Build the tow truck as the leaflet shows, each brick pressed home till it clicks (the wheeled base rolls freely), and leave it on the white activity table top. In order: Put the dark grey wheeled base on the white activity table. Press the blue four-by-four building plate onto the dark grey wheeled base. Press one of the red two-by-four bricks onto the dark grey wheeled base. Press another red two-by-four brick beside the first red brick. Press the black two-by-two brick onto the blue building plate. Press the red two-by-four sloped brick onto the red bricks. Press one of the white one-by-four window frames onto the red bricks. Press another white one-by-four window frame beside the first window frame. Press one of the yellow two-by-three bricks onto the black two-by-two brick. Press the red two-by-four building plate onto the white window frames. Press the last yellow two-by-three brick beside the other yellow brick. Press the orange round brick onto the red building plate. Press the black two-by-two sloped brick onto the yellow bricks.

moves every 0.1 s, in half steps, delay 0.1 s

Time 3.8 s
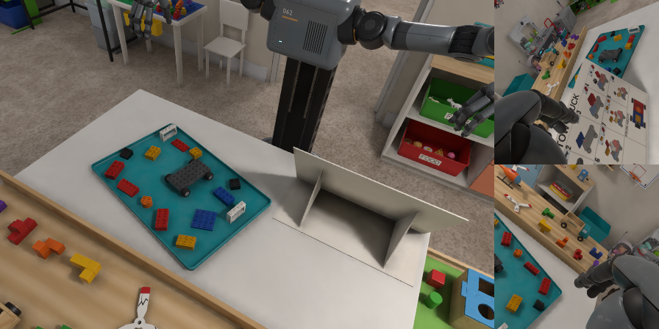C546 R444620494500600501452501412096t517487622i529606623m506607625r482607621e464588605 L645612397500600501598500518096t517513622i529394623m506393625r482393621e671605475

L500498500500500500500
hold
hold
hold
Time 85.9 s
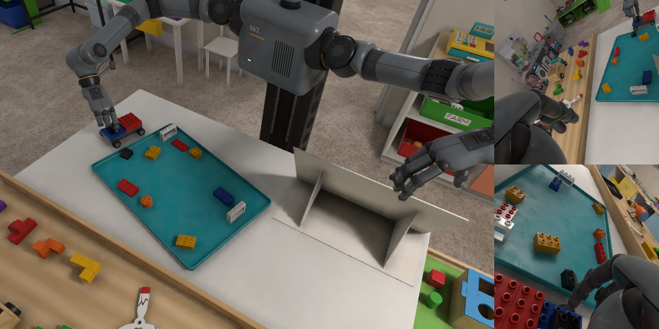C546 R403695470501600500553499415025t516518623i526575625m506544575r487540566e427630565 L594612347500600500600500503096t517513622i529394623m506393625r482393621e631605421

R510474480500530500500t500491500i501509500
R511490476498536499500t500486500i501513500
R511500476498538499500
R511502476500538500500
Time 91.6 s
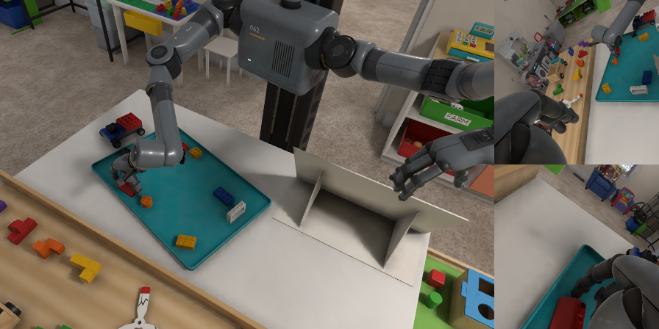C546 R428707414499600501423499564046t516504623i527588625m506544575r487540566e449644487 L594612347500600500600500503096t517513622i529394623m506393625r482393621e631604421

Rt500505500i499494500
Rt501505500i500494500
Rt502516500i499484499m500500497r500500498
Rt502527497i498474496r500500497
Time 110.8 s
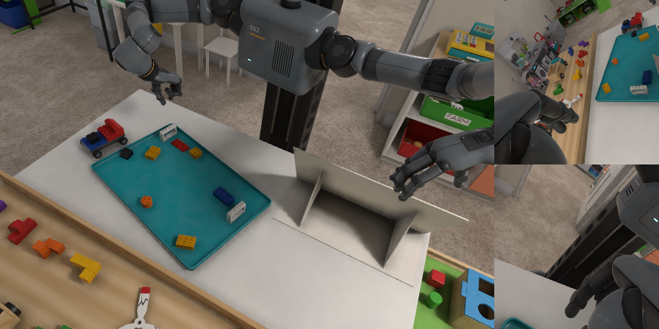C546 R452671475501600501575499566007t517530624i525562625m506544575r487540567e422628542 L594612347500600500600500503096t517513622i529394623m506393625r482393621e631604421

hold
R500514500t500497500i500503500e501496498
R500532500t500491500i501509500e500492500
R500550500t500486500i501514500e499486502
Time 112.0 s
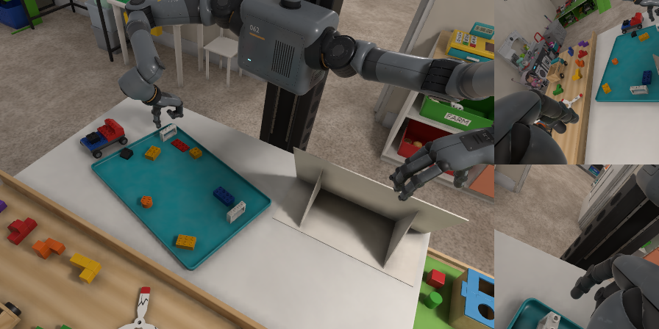C546 R451692475501600501575498566046t517504624i527589625m506544575r487540567e422632541 L594612347500600500600500503096t517513622i529394623m506393625r482393621e631604421

R496516499500496500500
R490534497500494500500
R492542498
R494540498500498500500
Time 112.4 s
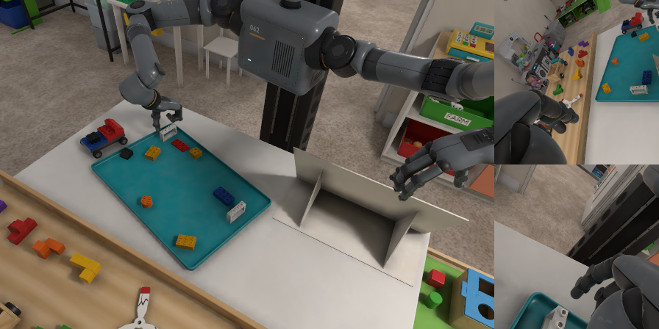C546 R450697475501600502573498568046t517504624i527589625m506544575r487540567e423634540 L594612347500600500600500503096t517513622i529394623m506393625r482393621e631604421

R497532501
R500520500
R500510500
hold
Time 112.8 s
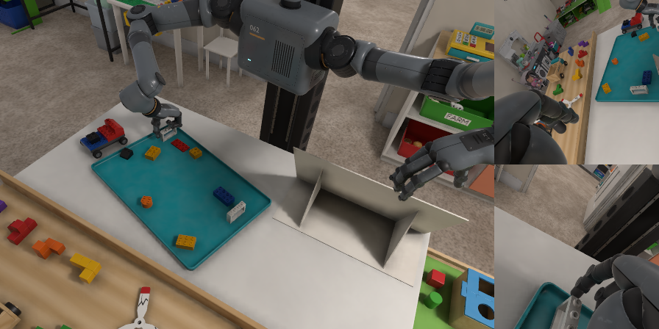C546 R450703475501600502573498569046t517504624i527589625m506544575r487540567e423637539 L594612347500600500600500503096t517513622i529394623m506393625r482393621e631604421

hold
Rt500501500i500496500
Rt500507500i499494500
Rt500509500
Rt500503500i499494500
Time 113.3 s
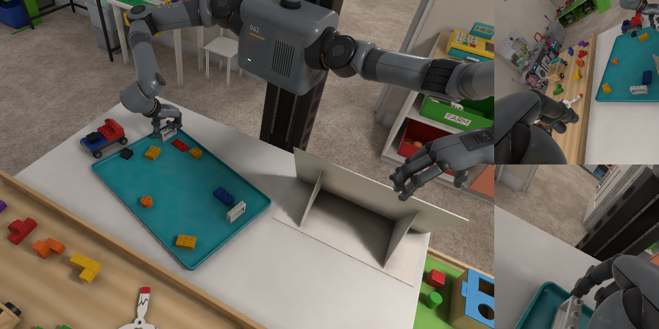C546 R450703475501600502573498569041t517507624i527585625m506544575r487540567e423637539 L594612347500600500600500503096t517513622i529394623m506393625r482393621e631604421

Rt500501500i499494500
Rt501512500i499484499m500500498r500501498
Rt502525498i498476496m500500497r500500497
Rt503529497i498474495
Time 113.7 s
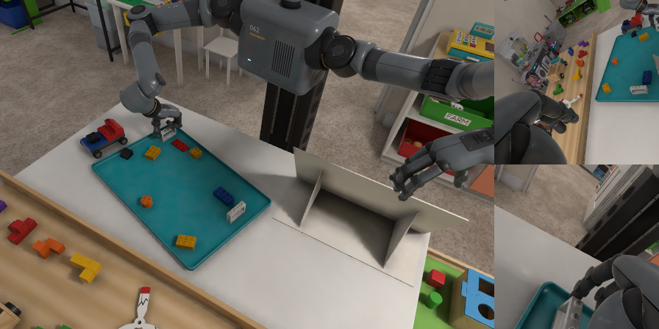C546 R450703475501600502573498569039t516507624i527581625m506544574r487540566e423637539 L594612347500600500600500503096t517513622i529394623m506393625r482393621e631604421

Rt503530496i498474494m500500497r500500497
Rt504529496i498473494m500500497r500500497
R502498501m500500497r500500497
R502490501t506528496m500500497r500500497
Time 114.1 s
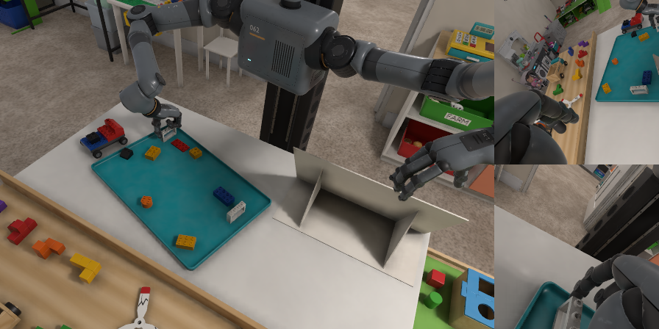C546 R450703475501600502573498569038t514509624i527581625m506544570r487540562e423637539 L594612347500600500600500503096t517513622i529394623m506393625r482393621e631604421

R500480500
R498464499m500500497r500501497
R500450500
R500452500m500500497r500501498e495472503
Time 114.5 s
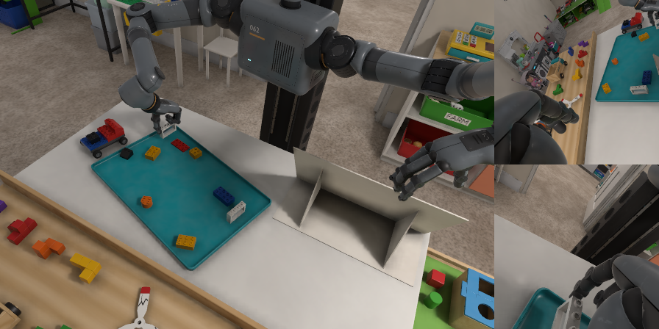C546 R450697475501600501573498568038t515508624i527581625m506544567r487541559e423635540 L594612347500600500600500503096t517513622i529394623m506393625r482393621e631604421

R500464500
R500480500
Rm500501499r500501499
hold
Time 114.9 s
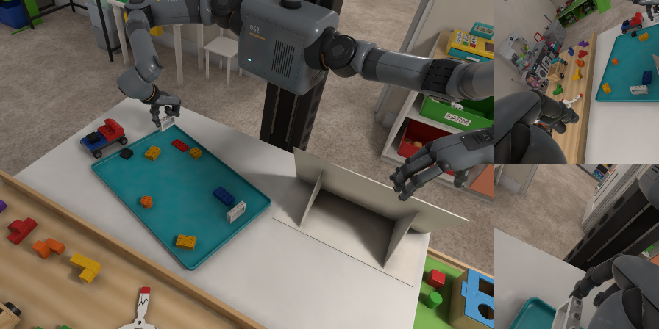C546 R450690475501600501573498569038t515508624i527581625m506544564r487542557e422631540 L594612347500600500600500503096t517513622i529394623m506393625r482393621e631604421

hold
R494496500500508500500
R484492497500516500500
R472488496500524500500
R466484496500532500500
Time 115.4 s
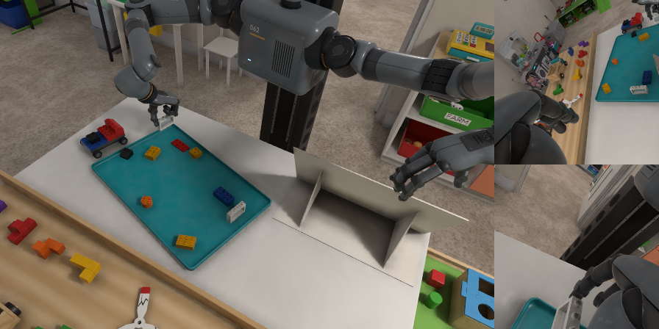C546 R448689475501600502577498564038t515508624i527581625m506545564r486542556e422630541 L594612347500600500600500503096t517513622i529394623m506393625r482393621e631604421

R462480495500536500500
R460480494500536500500
R460480494500536500500
R460482494500538500500
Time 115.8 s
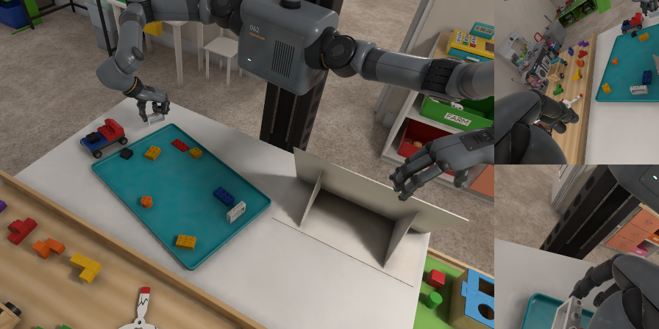C546 R440686473501600501591498542038t515508624i527581625m506545564r486542556e422627545 L594612347500600500600500503096t517513622i529394623m506393625r482393621e631604421

R460482494498538499500
R460484494498538499500t506528496
R460488494500538500500
R460490494500538500500
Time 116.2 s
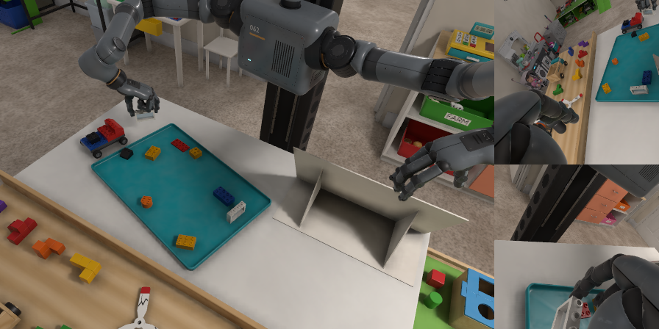C546 R431682472502600501599498514038t516508624i527581625m506545564r486542556e423625550 L594612347500600500600500503096t517513622i529394623m506393625r482393621e631604421

R460492494500536500500e502484515
R460492494500536500500
R461494492499538502500
R460498494499538502500
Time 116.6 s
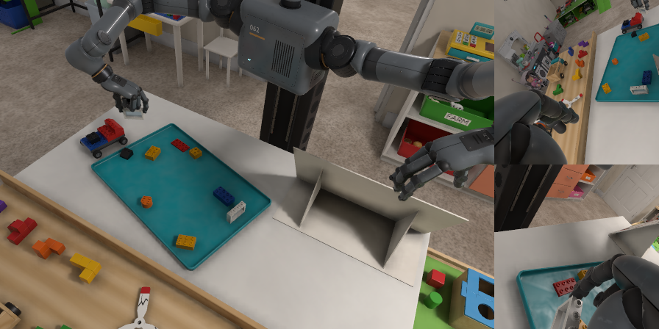C546 R422680470502600501599498486038t517508624i527581625m506545564r486542556e423622553 L594612347500600500600500503096t517513622i529394623m506393625r482393621e631604421

R460500494500536500500
R460500494500536500500
R460500494500538500500
R460500494498538499500
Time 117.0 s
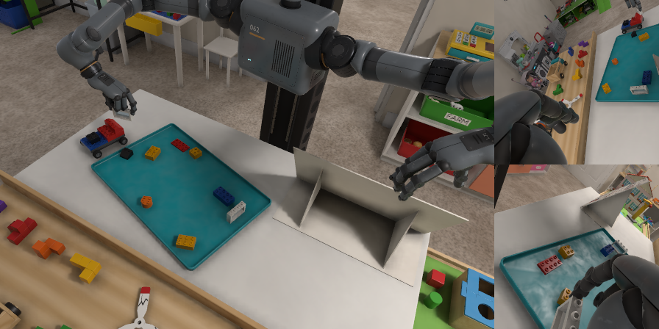C546 R414680469502600501591499458038t517508624i527581625m506545564r486542556e424621555 L594612347500600500600500503096t517513622i529394623m506393625r482393621e631604421

R461502492497538501500
R463502493499536502500
R462504495500536500500
R466510496500532500500
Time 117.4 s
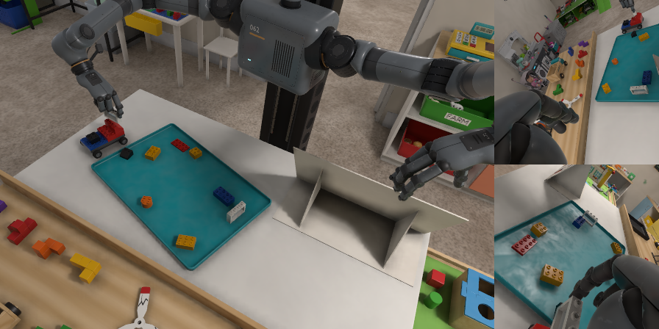C546 R405680467501600500575499434038t517508624i527581625m506545564r486542556e424620558 L594612347500600500600500503096t517513622i529394623m506393625r482393621e631604421

R476520497500522500500e503498503
R486524498500514500500e502498501
R494516498
hold
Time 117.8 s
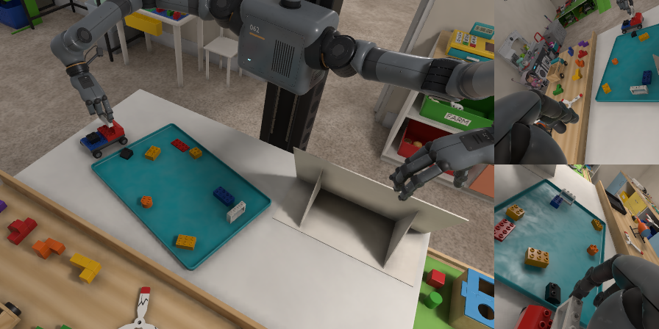C546 R399684466502600500561499421038t517508624i527581625m506545564r486542556e424620558 L594612347500600500600500503096t517513622i529394623m506393625r482393621e631604421

hold
R499500502499500502500
hold
hold
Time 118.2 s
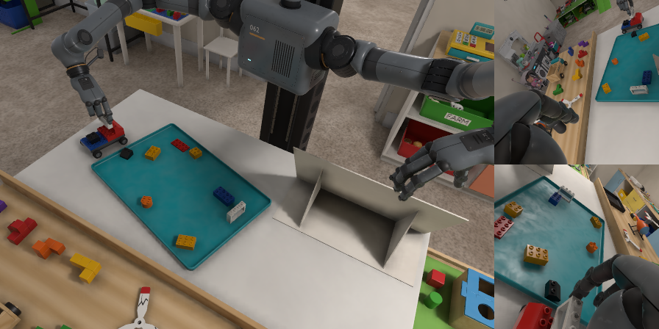C546 R399685466501600500561499421038t517508624i527581625m506545564r486542556e424620558 L594612347500600500600500503096t517513622i529394623m506393625r482393621e631604421

R503510497500498500500
R506522495500496500500
R504524499
R503518503
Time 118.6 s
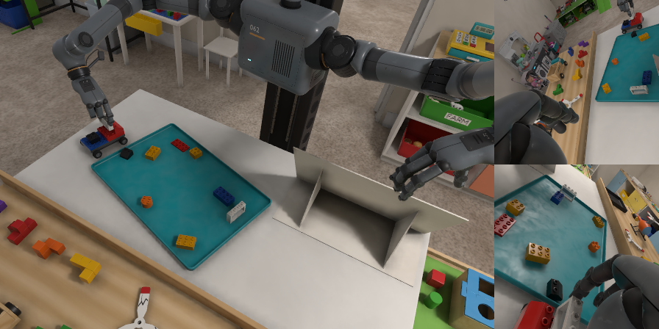C546 R400687466501600500562499422038t517508624i527581625m506545564r486542556e424621558 L594612347500600500600500503096t517513622i529394623m506393625r482393621e631604421

R503512503
R501510503
R500506500
R498504499
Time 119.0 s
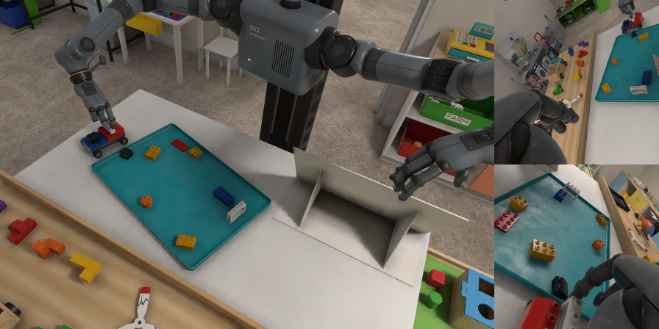C546 R400690466501600500562499422038t517508624i527581625m506545564r486542556e424622558 L594612347500600500600500503096t517513622i529394623m506393625r482393621e631604421

hold
R499502504
hold
R500502500
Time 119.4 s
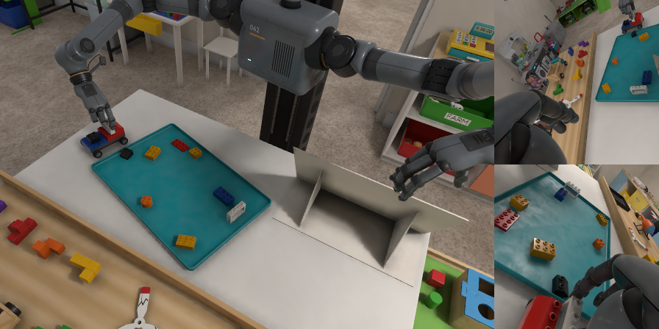C546 R400691467501600500562499422038t517508624i527581625m506545564r486542556e424622558 L594612347500600500600500503096t517513622i529394623m506393625r482393621e631604421

hold
R498504499
hold
hold
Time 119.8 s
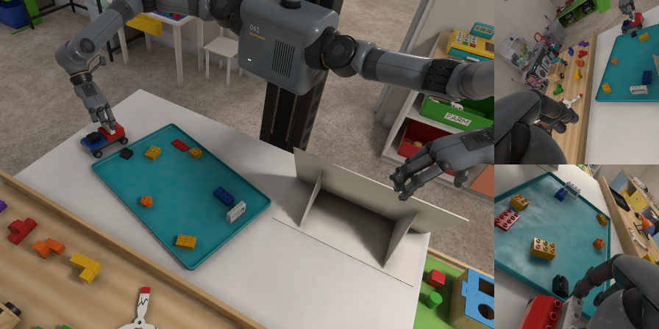C546 R400691466501600500562499422038t517508624i527581625m506545564r486542556e424623558 L594612347500600500600500503096t517513622i529394623m506393625r482393621e631604421

R500506500
R500510500t503528496
R500514500
R499518502500498500500
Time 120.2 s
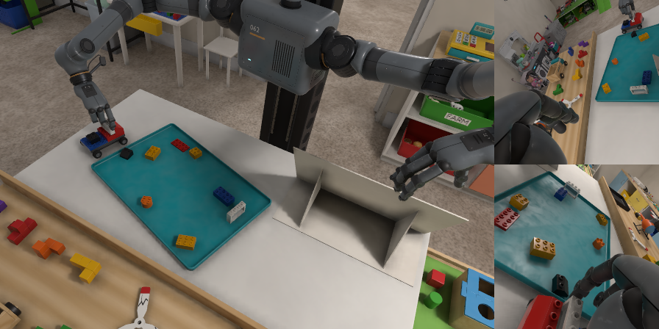C546 R400691466501600500562499422038t516508624i527581625m506545564r486542556e424623558 L595612347500600500600500503096t517513622i529394623m506393625r482393621e631604421

R501520503
R499520502500500500500
R499518502t504527497i498474495
hold
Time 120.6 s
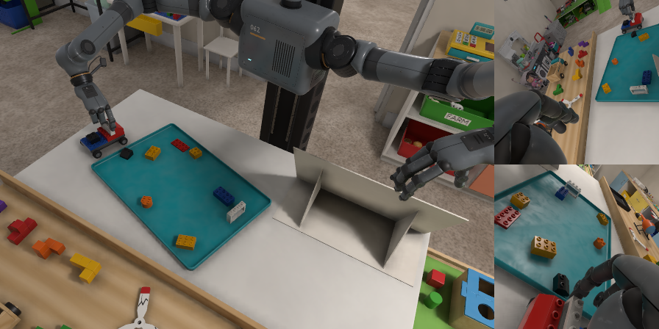C546 R400692466500600499562499422038t516508624i527581625m506545564r486542556e424623558 L595612347500600500600500503096t517513622i529394623m506393625r482393621e631604421

hold
hold
hold
R499514502
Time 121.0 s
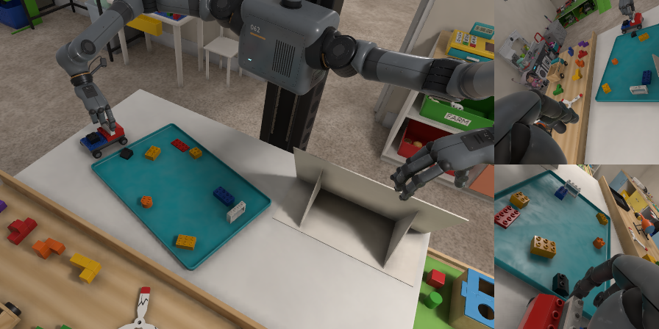C546 R400692466500600499562499422038t516508624i527581625m506545564r486542556e424623558 L595612347500600500600500503096t517513622i529394623m506393625r482393621e631604421

R499508502
R500504500
R500502500t503520498i498481497
Rt501507500i499493500
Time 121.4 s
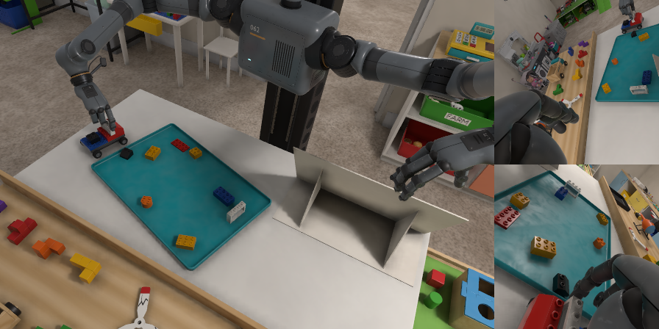C546 R400692466501600499562499422038t516508624i527581625m506545564r486542556e424623558 L595612347500600500600500503096t517513622i529394623m506393625r482393621e631604421

Rt500499500i500501500
R500502500t500499500i500501500
R500502500t500498500i500501500
Rt500498500i500502500
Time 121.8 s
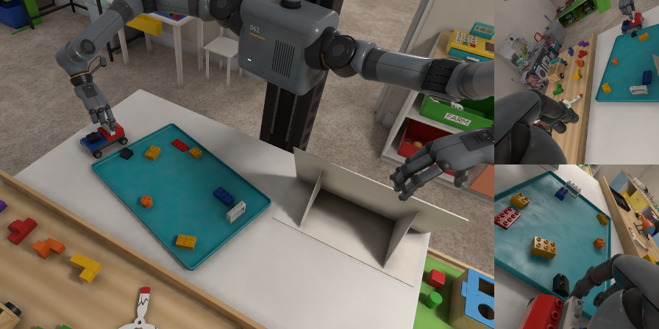C546 R400692466501600499563499422041t516506624i527583625m506545564r486542556e424623558 L594612347500600500600500503096t517513622i529394623m506393625r482393621e631604421

Rt500495500i500507500m500500502r500499502
Rt501494500i501509500m500499505r500499505
Rt501497500i501506500m500498507r500499505
Rt501500500i500502500m500499507r500499506
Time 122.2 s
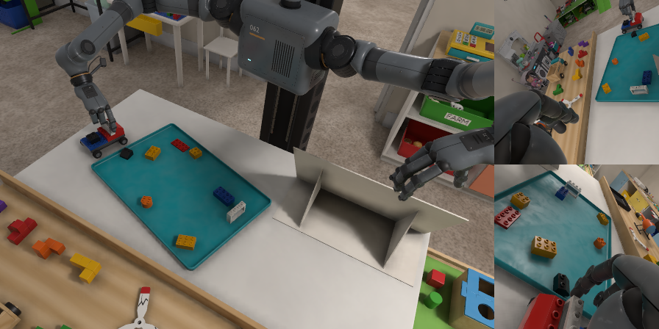C546 R400692466501600499563499422049t516502624i527589625m506545566r487541558e424623558 L594612347500600500600500503096t517513622i529394623m506393625r482393621e631604421

Rm500500506r500499505
Rr500499504
Rr500500503
Rm500500501
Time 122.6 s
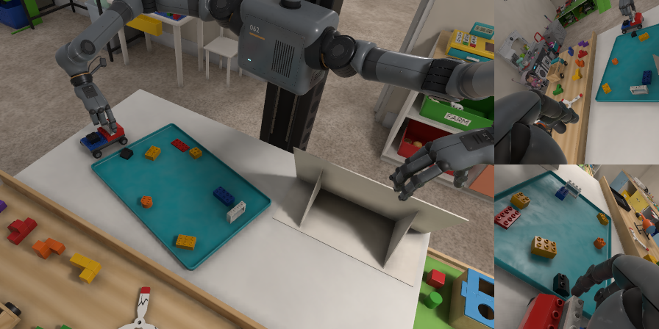C546 R400692466501600499563499422049t517502624i528591625m506544573r487540565e424623558 L594612347500600500600500503096t517513622i529394623m506393625r482393621e631604421

Rm500500501
R500496500
R500482500
R503464499
R521448488500508500500
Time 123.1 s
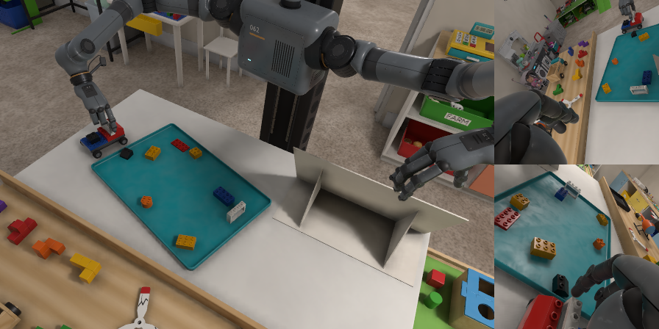C546 R400691466501600499563499422049t517502624i528591625m506544575r487540567e424623558 L594612347500600500600500503096t517513622i529394623m506393625r482393621e631604421

R542444473500518500500t500502500i500498500
R565464457500526500500t500503500i500497500
R582486444501534498500t500511500i499489500m500500498r500500498
R590498438501538498500t500502500i500498500m500501500r500499500e501484498
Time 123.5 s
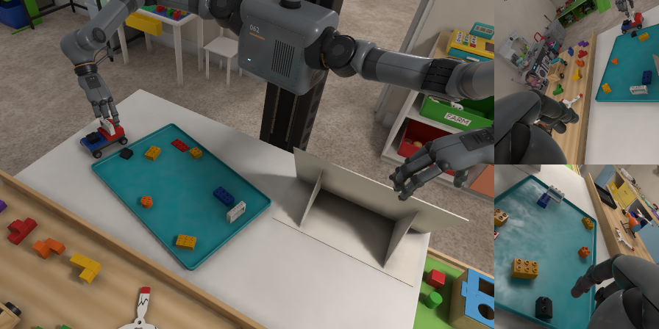C546 R408681461500600499553499415047t517503624i527590625m506544575r487540567e425617561 L594612347500600500600500503096t517513622i529394623m506393625r482393621e631604421

R592504438498538499500t500498500i500502500m500500501e497492489
R592506438498538499500m500500501r500500501
R594510439498538499500
R594512439498538499500
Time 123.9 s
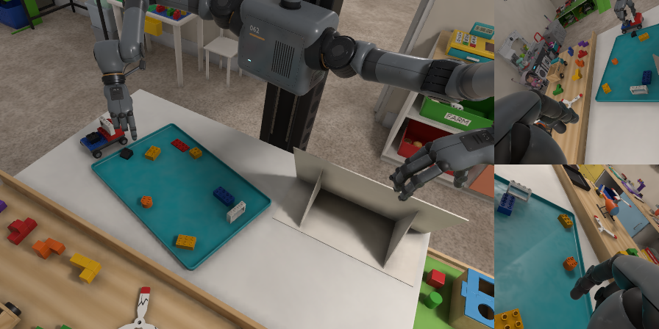C546 R428681447501600500526500403045t517505624i527588625m506544575r487540567e424617558 L594612347500600500600500503096t517513622i529394623m506393625r482393621e631605421

R594514439498538499500
R591514436498538499500
R590514438497538501500
R593514437497538501500
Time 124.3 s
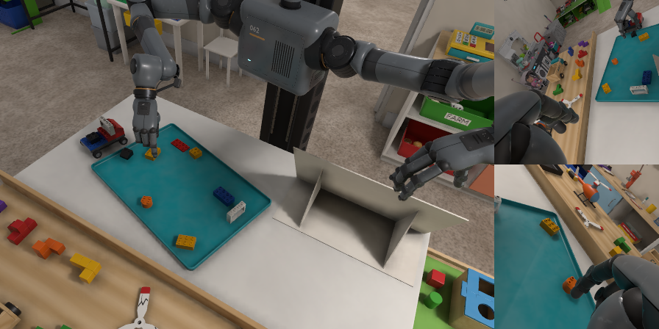C546 R448684434501600500497500400046t517504624i527589625m506544575r487540567e422628545 L594612347500600500600500503096t517513622i529394623m506393625r482393621e631605421

R592514438500538500500
R590514438500538500500
R590514438499538502500
R592514438499538502500e560532380
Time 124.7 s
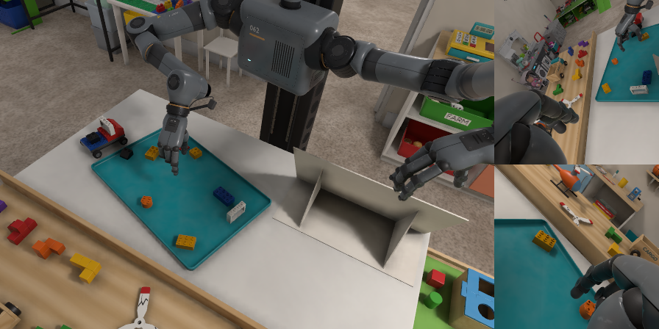C546 R469686420500600499469499405046t517504624i527589625m506544575r487540567e427642522 L594612347500600500600500503096t517513622i529394623m506393625r482393621e631605421

R594514439500538500500
R592514438500538500500
R592514440500538500500
R589514444500536500500
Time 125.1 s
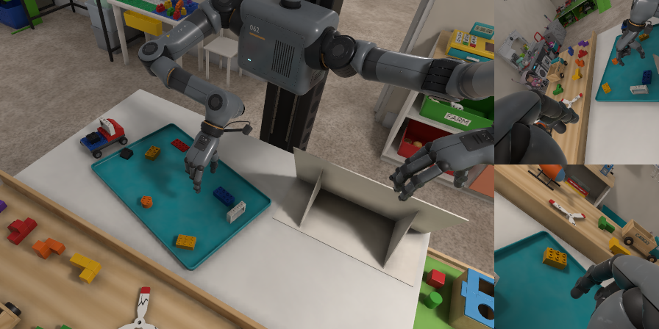C546 R489689406500600499443499418046t517504624i527589625m506544575r487540567e443649496 L594612347500600500600500503096t517513622i529394623m506393625r482393621e631604421

R581512448499532502500e598498426
R560508460499526502500e579492447
R539506474498516499500e554496468
R518502489498508499500
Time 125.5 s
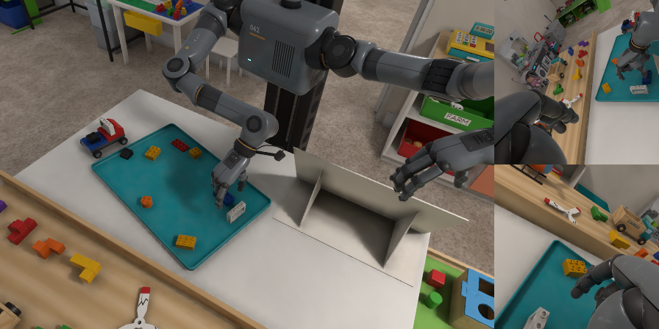C546 R506691395498600499425498434046t517504624i527589625m506544575r487540567e464650480 L595612347500600500600500503096t517513622i529394623m506393625r482393621e631604421

hold
R500500500
hold
R500504500
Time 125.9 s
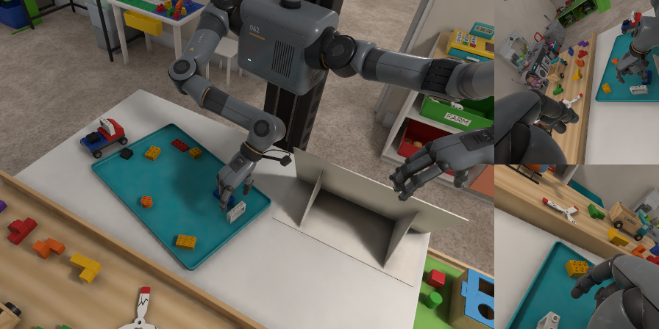C546 R508692393498600498422498437046t517504624i527589625m506544575r487540567e467649478 L594612347500600500600500503096t517513622i529394623m506393625r482393621e631604421

R503516503500498500500
R505532506500496500500
R505540504500496500500
R503540503
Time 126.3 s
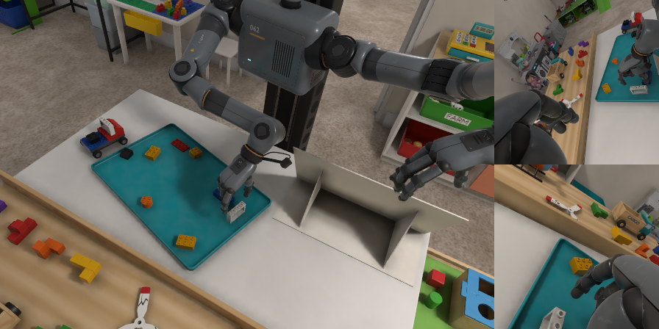C546 R509695394498600498423498436046t517504624i527589625m506544575r487540567e467651478 L594612347500600500600500503096t517513622i529394623m506393625r482393621e631604421

R501532503
R500522500
R500510500
hold
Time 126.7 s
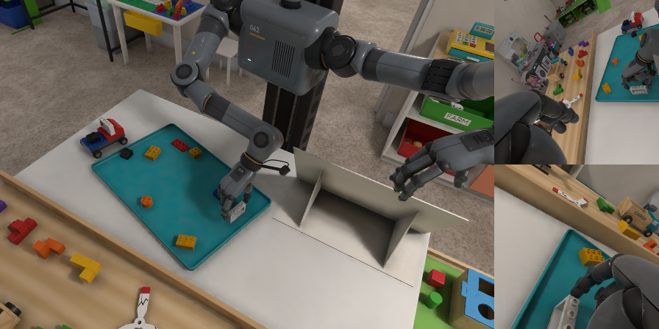C546 R509703394498600499424498435046t517504624i527589625m506544575r487540567e468654479 L594612347500600500600500503096t517513622i529394623m506393625r482393621e631604421

R499500502500498500500
Rt500502500i500498500
R500500500t500507500i499493500
Rt500502500i500498500
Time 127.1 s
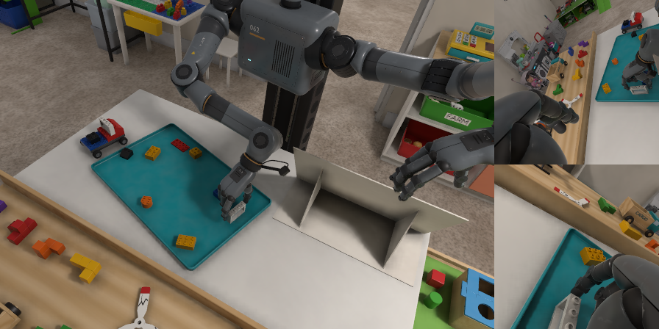C546 R509703394498600499424498435046t517504624i527589625m506544575r487540567e468654480 L594612347500600500600500503096t517513622i529394623m506393625r482393621e631604421

Rt500511500i499490500m500500498r500500498
Rt500503500i499496500m500500499r500500499
Rt501514500i499485499m500500498r500500498
Rt502523497i498476496m500500497r500500497
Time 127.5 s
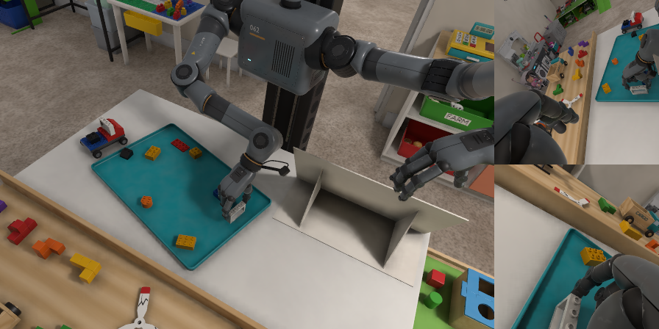C546 R509703394498600499424498435039t516509624i527584625m506544574r487540565e468654480 L594612347500600500600500503096t517513622i529394623m506393625r482393621e631604421

Rt502527496i498474495
Rt503528496i498473495m500500497r500500497
Rt504528496m500500497r500500497
R500498500m500500497
